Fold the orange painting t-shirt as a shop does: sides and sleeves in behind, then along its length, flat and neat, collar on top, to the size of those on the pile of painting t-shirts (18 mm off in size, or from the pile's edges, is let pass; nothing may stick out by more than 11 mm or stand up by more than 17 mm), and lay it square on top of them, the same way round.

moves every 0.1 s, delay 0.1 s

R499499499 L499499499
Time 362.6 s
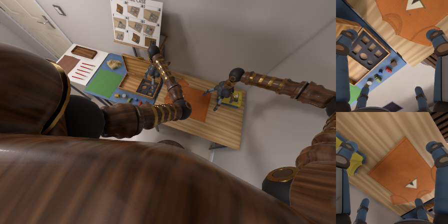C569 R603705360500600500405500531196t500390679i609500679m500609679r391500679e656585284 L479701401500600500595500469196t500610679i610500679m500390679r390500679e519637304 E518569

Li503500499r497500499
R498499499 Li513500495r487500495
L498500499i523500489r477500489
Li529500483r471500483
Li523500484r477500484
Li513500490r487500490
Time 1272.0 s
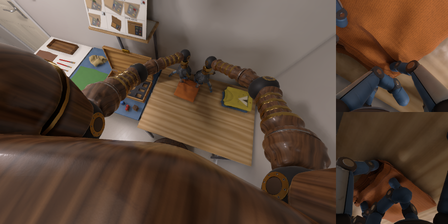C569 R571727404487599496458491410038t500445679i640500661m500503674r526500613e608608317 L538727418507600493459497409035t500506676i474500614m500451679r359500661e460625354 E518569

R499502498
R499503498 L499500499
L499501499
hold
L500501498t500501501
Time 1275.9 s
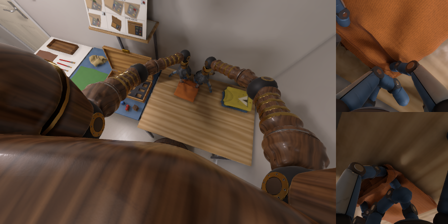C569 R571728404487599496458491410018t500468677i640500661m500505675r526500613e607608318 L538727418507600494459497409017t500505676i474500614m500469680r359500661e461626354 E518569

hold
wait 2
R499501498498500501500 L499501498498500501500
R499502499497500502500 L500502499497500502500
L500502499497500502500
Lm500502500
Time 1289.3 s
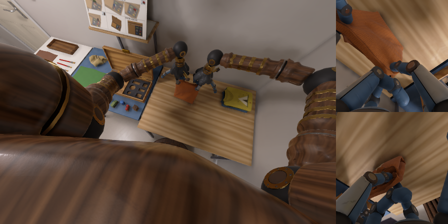C569 R558684373490599503469500405005t500490679i640500661m498514679r526500613e640581306 L524684384508600497467500405004t500506676i474500614m501483681r359500661e425633346 E518569

R497497489 L496497489
R496497488 L496497488
R496498487 L496498487
R495498486 L496498487e495499500
R495498486 L496498486e492494503
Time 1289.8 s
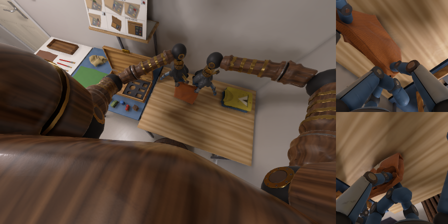C569 R556683367490599503469500405005t500490679i640500661m498514679r526500613e642581304 L522683378508600497467500405004t500506676i474500614m501483681r359500661e422634343 E518569

R496499486 L495499486e491491505
R496500485 L495500486e492495501
R495501484 L495500484e494502497
R495501484 L495501483e496505494
R495502483 L495502484e496505493
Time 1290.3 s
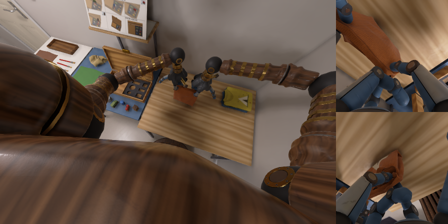C569 R554683359490599503469500405005t500490679i640500661m498514679r526500613e644581302 L520683370508600497467500405004t500506676i474500614m501483681r359500661e417633343 E518569

R495503484 L495503484e496505493
R495504484 L495504484e495504494
R495504484 L495504485e492497500
R495504484 L495504484e490490505
R495504485 L494504485e491493503
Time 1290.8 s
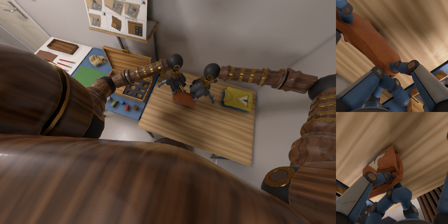C569 R551686351490599503469500405005t500490679i640500661m498514679r526500613e645583301 L517685362508600497467500405004t500506676i474500614m501483681r359500661e413635339 E518569

R496504485 L495504485e494500497
R496505485 L496505486
R496505486 L496505487
R496506487 L496505488
R496506489 L496506488
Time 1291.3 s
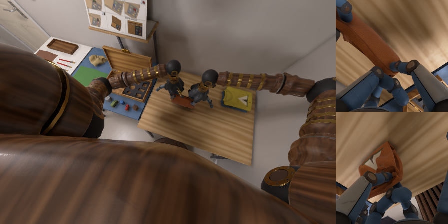C569 R549689343490599503469500405005t500490679i640500661m498514679r526500613e645586299 L515688355508600497467500405004t500506676i474500614m501483681r359500661e409635338 E518569

R496506489 L497506488
R497505489 L497506489
R498505490 L497506491
R498505491 L497505492
R497505492 L497505492
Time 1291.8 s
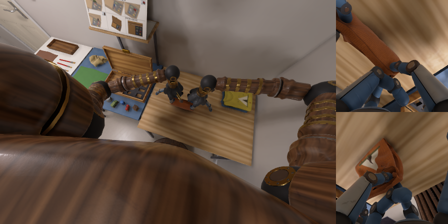C569 R548692338490599503469500405005t500490679i640500661m498514679r526500613e646589298 L513692350508600497467500405004t500506676i474500614m501483681r359500661e407637334 E518569

R497505493 L497504493
R498504493 L498504493
R499503494 L499503494
R499502496 L499502496
L499501497
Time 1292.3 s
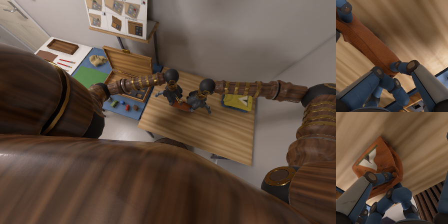C569 R547695335490599503469499405005t500490679i640500661m498514679r526500613e645591297 L513694347508600497467500405004t500506676i474500614m501483681r359500661e405638332 E518569

R500500499
R500500499
hold
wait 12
R499501497 L499501497
R499502494 L498502495
